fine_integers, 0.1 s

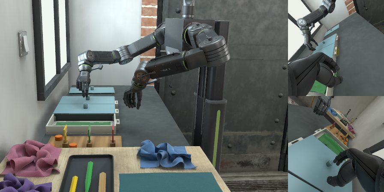R 573 -34 107, 1 2 -100, 24 97 2, 40, tips 13 13 104, 20 65 105, 6 66 105, -8 34 55, -18 33 50. L 376 234 112, -8 -3 -100, -32 95 0, 18, tips 13 -24 104, 17 -55 105, 4 -55 105, -11 -55 102, -23 -56 92. Base. Camera 705 1535 501, -26 -93 -25, -96 26 3
57303,-3438,10677,3792,31098,349,4017,1281,1292,10437,1954,6543,10495,561,6594,10535,-848,3397,5535,-1773,3330,5002,37618,23416,11174,5014,-30158,266,1838,1258,-2376,10437,1726,-5458,10527,353,-5492,10550,-1070,-5484,10220,-2342,-5621,9163,0,0,0

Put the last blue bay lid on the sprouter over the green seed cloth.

56226,-9548,11110,5159,30979,269,4020,1292,1254,10431,1952,6561,10496,558,6600,10532,-851,3401,5499,-1748,3333,5009,37614,23395,11188,5018,-30163,243,1820,1256,-2386,10437,1710,-5521,10521,352,-5501,10581,-1064,-5420,10198,-2330,-5587,9148,1,-7,-2
